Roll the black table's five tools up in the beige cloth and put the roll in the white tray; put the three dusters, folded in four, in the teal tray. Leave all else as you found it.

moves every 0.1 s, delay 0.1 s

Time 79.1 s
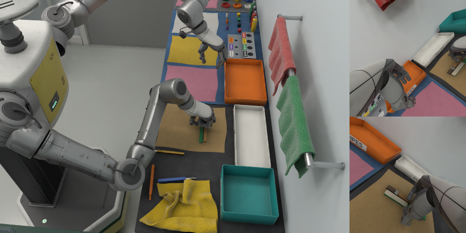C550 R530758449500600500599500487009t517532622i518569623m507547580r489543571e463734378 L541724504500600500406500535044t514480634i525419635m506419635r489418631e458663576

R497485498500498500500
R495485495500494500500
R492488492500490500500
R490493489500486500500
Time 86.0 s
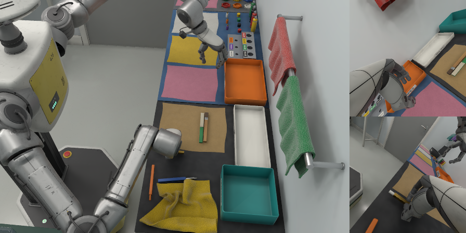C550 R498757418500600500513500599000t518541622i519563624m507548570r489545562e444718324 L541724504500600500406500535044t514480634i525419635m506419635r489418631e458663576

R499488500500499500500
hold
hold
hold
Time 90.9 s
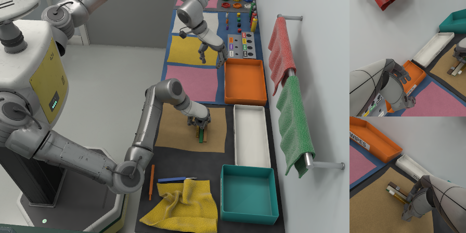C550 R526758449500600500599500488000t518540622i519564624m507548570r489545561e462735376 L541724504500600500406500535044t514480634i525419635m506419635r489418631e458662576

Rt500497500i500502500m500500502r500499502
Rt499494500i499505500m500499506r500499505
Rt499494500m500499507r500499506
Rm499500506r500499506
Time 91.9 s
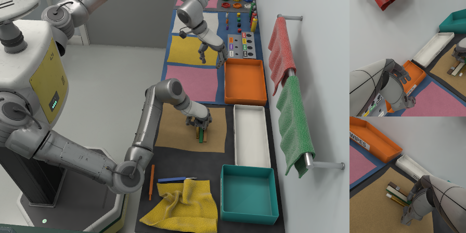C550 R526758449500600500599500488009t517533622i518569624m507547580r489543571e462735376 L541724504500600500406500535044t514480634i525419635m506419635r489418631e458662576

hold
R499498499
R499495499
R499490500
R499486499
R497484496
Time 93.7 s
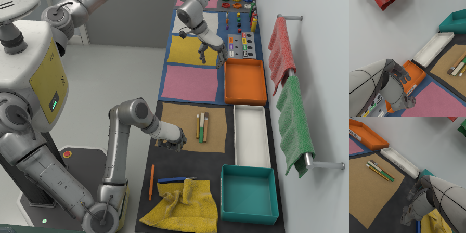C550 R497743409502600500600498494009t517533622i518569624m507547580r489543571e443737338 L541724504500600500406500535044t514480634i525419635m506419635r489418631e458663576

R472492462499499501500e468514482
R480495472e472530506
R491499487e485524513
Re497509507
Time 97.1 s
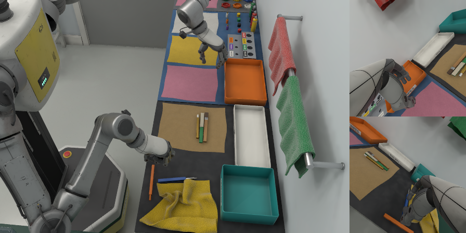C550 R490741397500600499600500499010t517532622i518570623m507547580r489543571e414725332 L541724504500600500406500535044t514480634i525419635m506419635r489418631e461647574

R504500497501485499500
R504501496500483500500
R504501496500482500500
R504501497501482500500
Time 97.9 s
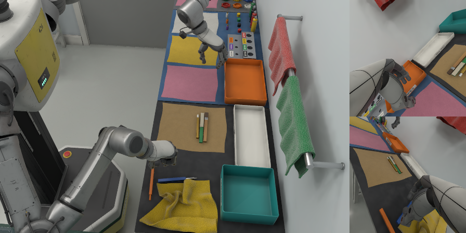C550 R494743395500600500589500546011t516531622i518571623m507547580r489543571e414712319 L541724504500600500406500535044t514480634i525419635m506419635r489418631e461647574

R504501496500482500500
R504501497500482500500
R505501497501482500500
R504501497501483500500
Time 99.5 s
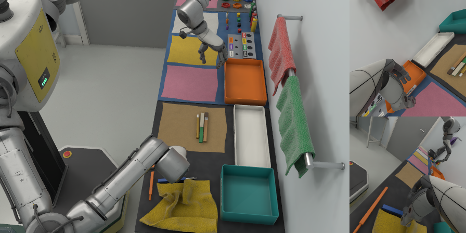C550 R502746390501600501507499600011t516531622i518571623m507547580r489543571e431691314 L541724504500600500406500535044t514480634i525419635m506419635r489418631e461647574

R502508499499490501500
R502511499499494500500
R501513499
R499513500
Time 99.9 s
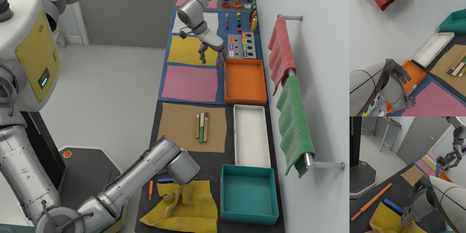C550 R503750390500600500491500600011t516531622i518571623m507547580r489543571e436692318 L541724504500600500406500535044t514480634i525419635m506419635r489418631e461647574

R499509500
R500504500
R500501500
hold
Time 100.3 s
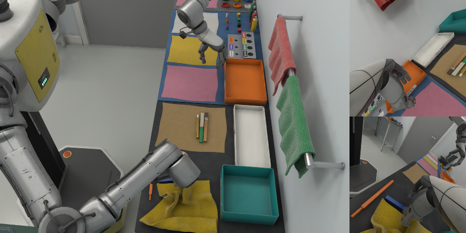C550 R504754390500600500491500600011t516531622i518571623m507547580r489543571e436694319 L541724504500600500406500535044t514480634i525419635m506419635r489418631e461647574

hold
hold
R499500500
R499501500
R498504500
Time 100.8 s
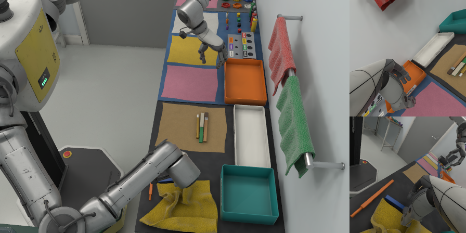C550 R504755390500600500491500600011t516531622i518571623m507547580r489543571e436694319 L541724504500600500406500535044t514480634i525419635m506419635r489418631e461647574

R498506500
R498508500
R498508500
R498507500
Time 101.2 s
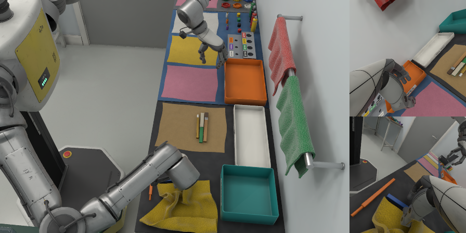C550 R503758390500600500491500600011t516531622i518571623m507547580r489543571e435695319 L541724504500600500406500535044t514480634i525419635m506419635r489418631e461647574

R499505500
R499504500
R499503500
R499502501
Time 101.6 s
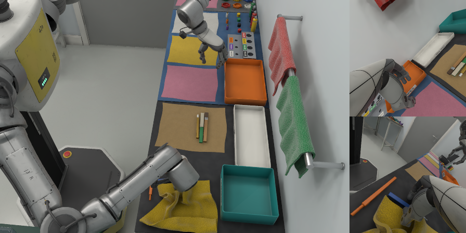C550 R503760390500600500491500600011t516531622i518571623m507547580r489543571e435697320 L541724504500600500406500535044t514480634i525419635m506419635r489418631e461647574

R499501503
R499500504
R499500504
R498500503
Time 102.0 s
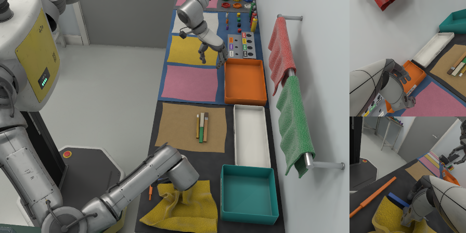C550 R503761391500600500491500600012t516531622i518571623m507547580r489543571e435697321 L541724504500600500406500535044t514480634i525419635m506419635r489418631e461647574

R498501503
R499501503
R499501502
R499501501
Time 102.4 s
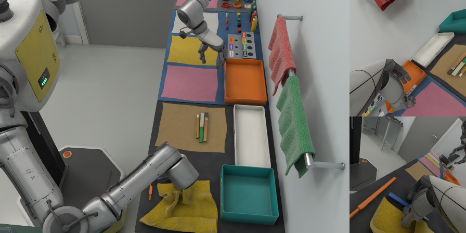C550 R503761392500600500491500600012t516531622i518571623m507547580r489543571e436698321 L541724504500600500406500535044t514480634i525419635m506419635r489418631e461647574

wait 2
Rt500501500i500499500
Rt501505500i500496500
hold
Ri501496500
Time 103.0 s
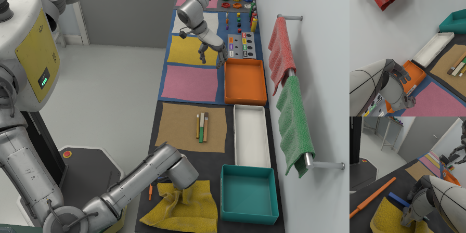C550 R503762392500600500491500600008t517533622i518568623m507547580r489543571e436698321 L541724504500600500406500535044t514480634i525419635m506419635r489418631e461647574

R499500500t501505500i501496500
Rt501505500i501496500
Ri500496500
Rt501505500i500496500
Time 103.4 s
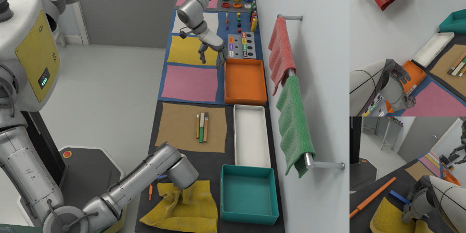C550 R503762393500600500491500600001t518538622i519565623m507547580r489543571e436698321 L541724504500600500406500535044t514480634i525419635m506419635r489418631e461647574

Rt500501500i499500500
Rt500504499i500496499m500500498r500500498
Rt501506498i501495498m500500496r500500497
Rr500500497
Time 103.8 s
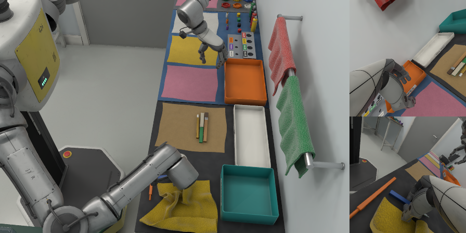C550 R503762392500600500491500600000t518539622i519564623m507547578r489543570e436698321 L541724504500600500406500535044t514480634i525419635m506419635r489418631e461647574

Rm500500497r500500497
Rt500505498m500500497r500500497
Rm500500497r500500497
Rm500500497r500500497
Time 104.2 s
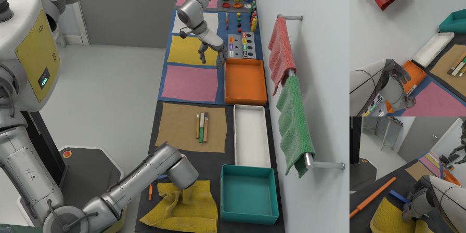C550 R503762392500600500491500600000t518540622i519564623m507547574r489543566e436698321 L541724504500600500406500535044t514480634i525419635m506419635r489418631e461647574

R499497500m500500497r500501497
R499494500
R499492500m500501498
R499493500m500501498r500501499
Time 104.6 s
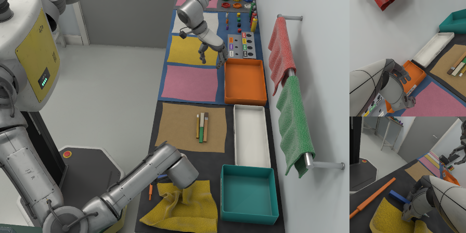C550 R503760392500600500491500600000t518540622i519564623m507547571r489544563e436697321 L541724504500600500406500535044t514480634i525419635m506419635r489418631e461647574

R499493500
R499492501
R499487501
R499484501
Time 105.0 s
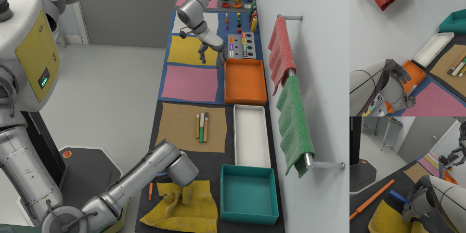C550 R503756393500600500491500600000t518540622i519564623m507548570r489545562e436696320 L541724504500600500406500535044t514480634i525419635m506419635r489418631e461647574

R499488501
hold
hold
hold
hold
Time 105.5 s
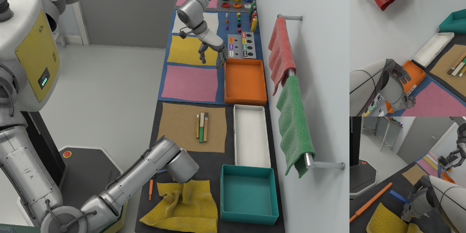C550 R503754393500600500491500600000t518540622i519564623m507548570r489545562e436694319 L541724504500600500406500535044t514480634i525419635m506419635r489418631e461647574

R500498501500501500500
R501496503500503500500
R503493508500506500500
R504490512501510500500
R506489515501513500500
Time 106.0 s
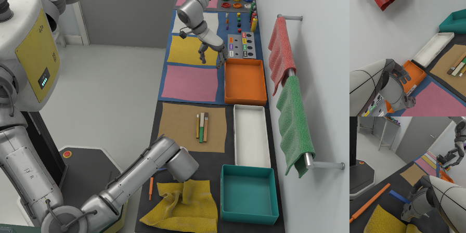C550 R504752395500600500498500600000t518540622i519564623m507548570r489545562e437695320 L541724504500600500406500535044t514480634i525419635m506419635r489418631e461647574

R506489517500514500500
R507492518500516499500
R507496518500517499500
R507499519500517500500
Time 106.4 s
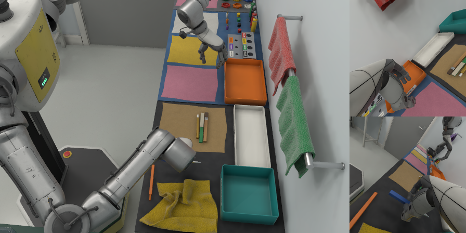C550 R507748402500600500520500598000t518540622i519564623m507548570r489545562e438697322 L541724504500600500406500535044t514480634i525419635m506419635r489418631e461647574

R507500519500517500500
R508500519500518499500
R508500519500518499500
R507500520500518499500
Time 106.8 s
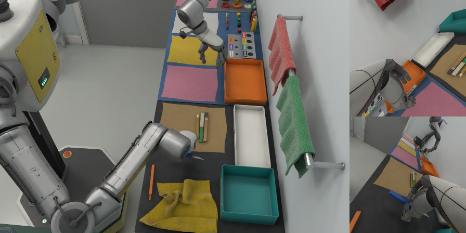C550 R511748411499600500544500590000t518540622i519564623m507548570r489545562e439703328 L541724504500600500406500535044t514480634i525419635m506419635r489418631e461647574

R507501519500518499500
R507501519500518499500
R507501519500518499500
R507501519500517499500
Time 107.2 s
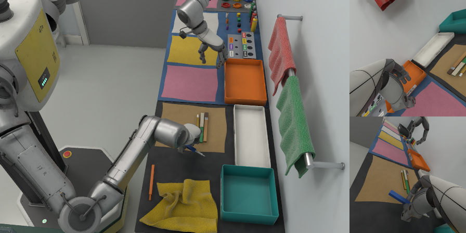C550 R515749419499600501566500575000t518540622i519564623m507548570r489545562e440711336 L541724504500600500406500535044t514480634i525419635m506419635r489418631e461647574

R507501519500517499500
R507501519499518499500
R507501518499518499500e508513529
R508501519499518500500
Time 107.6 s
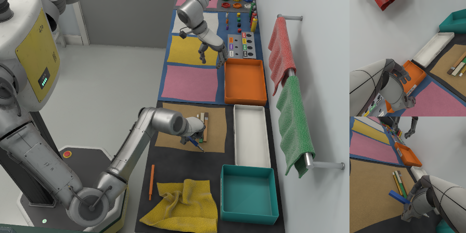C550 R518749427500600501583500555000t518540622i519564623m507548570r489545562e442717347 L541724504500600500406500535044t514480634i525419635m506419635r489418631e461647574

R508500519500518500500
R507500519500518499500
R507501518499517499500
R507501518499517500500
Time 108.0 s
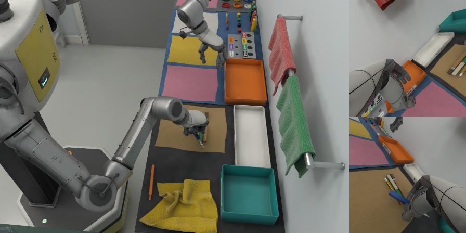C550 R522749435500600501595500532000t518540622i519564623m507548570r489545562e445722361 L541724504500600500406500535044t514480634i525419635m506419635r489418631e461647574

R507501519499518500500
R507500519499518499500
R507500519500517499500
R507502517500516500500
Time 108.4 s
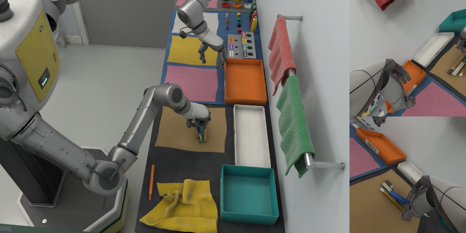C550 R526750443500600501600500506000t518540622i519564623m507548570r489545562e448724376 L541724504500600500406500535044t514480634i525419635m506419635r489418631e461647574

R506503516499514500500
R505505512499510499500
R503508508500506499500
R502510504
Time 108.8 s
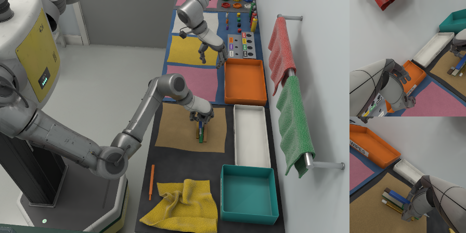C550 R529752450500600500599500488000t518540622i519564623m507548570r489545562e449724386 L541724504500600500406500535044t514480634i525419635m506419635r489418631e461647574

R501510503
R500508502
R499507501500500500500e502498501
R499505500
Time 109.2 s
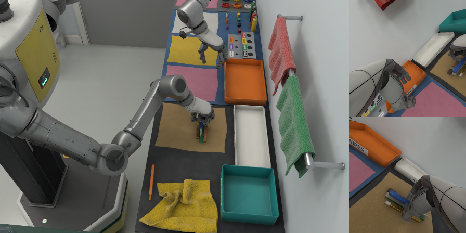C550 R530756451500600501599500487000t518540622i519564623m507548570r489545562e449724387 L541724504500600500406500535044t514480634i525419635m506419635r489418631e461647574

R499503499
R499502499
R499501499
hold
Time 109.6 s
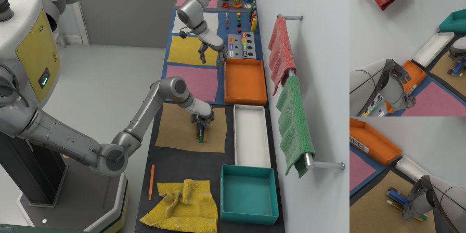C550 R530758451500600500599500487000t518540622i519564623m507548570r489545562e449724387 L541724504500600500406500535044t514480634i525419635m506419635r489418631e461647574

hold
hold
Rt500502499i500498499
Rt500501500i500499500
Rt500499500i500501500
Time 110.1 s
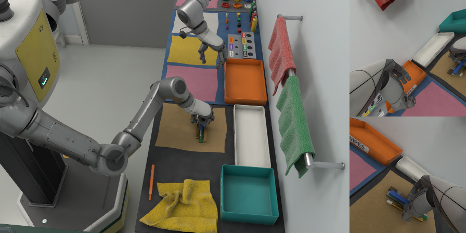C550 R530758451500600500599500487000t518539622i519564623m507548570r489545562e449724387 L541724504500600500406500535044t514480634i525419635m506419635r489418631e461647574

hold
Rt500499500i500501500
Rt500499500i500501500
Rt499495500i499505500
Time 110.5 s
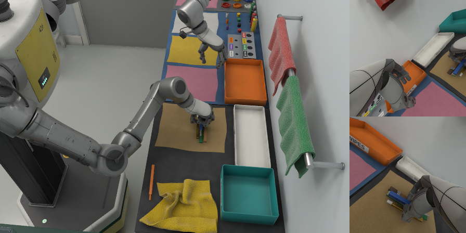C550 R530758451500600500599500487002t518538622i519566624m507548570r489545562e449724387 L541724504500600500406500535044t514480634i525419635m506419635r489418631e461647574

Rt500496500i500504500
Rt499496500m500499504r500499503
Ri500499500m500500506r500499506
Rm500499508r500499506
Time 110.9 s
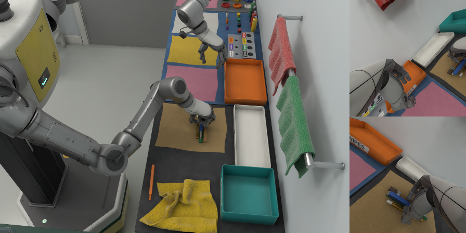C550 R530758451500600500599500487008t517534622i519569624m507547573r489544565e449724387 L541724504500600500406500535044t514480634i525419635m506419635r489418631e461647574

Rt500499500m500500506r500499505
Rm500500504r500500503
Rm500500502r500500502
hold
R499498499m500500501r500500501
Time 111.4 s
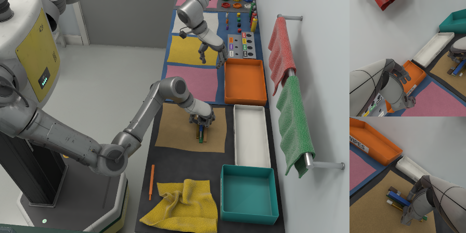C550 R530758451500600500599500487008t517533622i518568624m507547579r489544571e449724387 L541724504500600500406500535044t514480634i525419635m506419635r489418631e461647574

R499496499
R499493499
R499488499
R498484498
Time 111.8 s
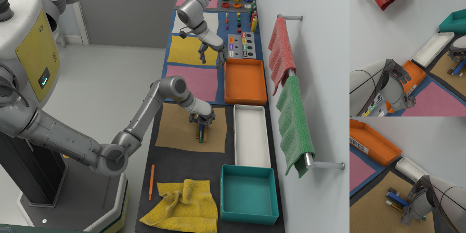C550 R530755451500600501599500487008t517533622i518568624m507547580r489544571e449723386 L541724504500600500406500535044t514480634i525419635m506419635r489418631e461647574

R495483495
R490485488e503497485
R484490478500499500500e502496470
R479494470e494501464
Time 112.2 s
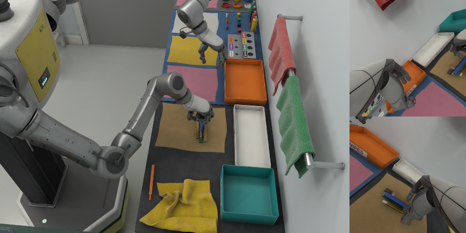C550 R526750447501600501599500488008t517533622i518568624m507547580r489544571e450723380 L541724504500600500406500535044t514480634i525419635m506419635r489418631e461647574

R474497465500498500500e486506464
R472498463
R472499463500498501500
R472499463
